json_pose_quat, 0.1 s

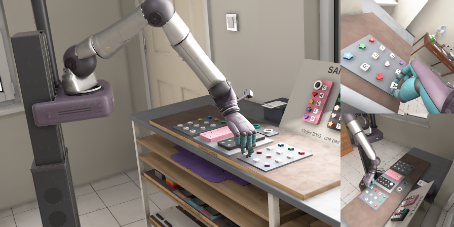R 573 -210 44, 0 0 -100, 34 -94 0, 7, tips 15 29 125, 16 57 126, 6 44 65, -9 41 57, -21 40 52. Base. Camera 145 -1604 639, 12 95 -29, 98 -16 -10
{"arm": {"position": [0.573, -0.210, 0.044], "rotation": [0.001, -0.985, -0.172, 0.001], "gripper": 0.007, "thumb": [0.015, 0.029, 0.125], "index": [0.016, 0.057, 0.126], "middle": [0.006, 0.044, 0.065], "ring": [-0.009, 0.041, 0.057], "little": [-0.021, 0.040, 0.052]}, "base": [0.000, 0.000, 0.000]}

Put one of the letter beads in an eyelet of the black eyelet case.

{"arm": {"position": [0.572, -0.196, 0.070], "gripper": 0.000, "thumb": [0.016, 0.038, 0.122], "index": [0.018, 0.047, 0.123], "middle": [0.006, 0.044, 0.064], "ring": [-0.010, 0.042, 0.057]}}
